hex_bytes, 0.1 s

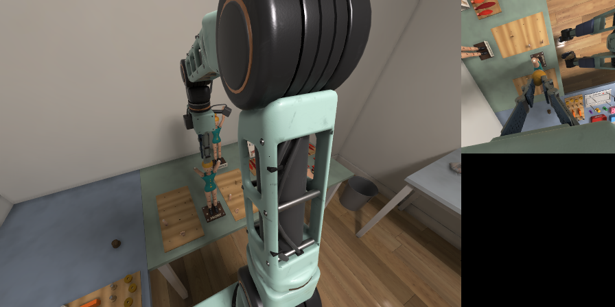R -91 405 469, 0 100 -2, 41 -2 -91, 20. Base. Camera 766, 0 64 76, 100 0 0

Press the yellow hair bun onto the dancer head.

800800800800800800FFB800800800
